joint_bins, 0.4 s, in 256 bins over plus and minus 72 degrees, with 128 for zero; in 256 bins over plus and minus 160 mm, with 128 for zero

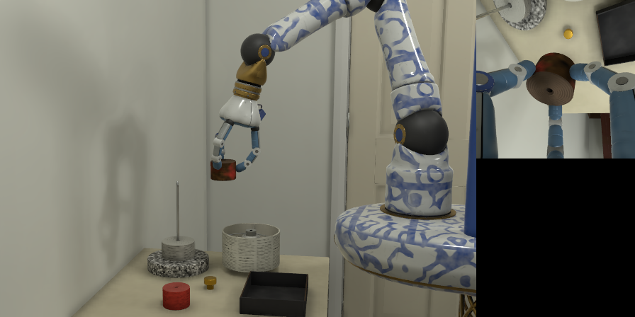R joints 55 21 82 120 -31 45 -96, 458 120 280, 24 9 -97, -75 65 -13, 51, tips 0 -34 146, 23 13 146, -35 20 146. Torso joints 566. Base. Camera -10 1356 489, 33 -93 -15, -94 -34 0

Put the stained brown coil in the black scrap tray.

111 122 117 154 117 101 143 64 128 128 128 128 128 128 128 128 128 128 128 128 128
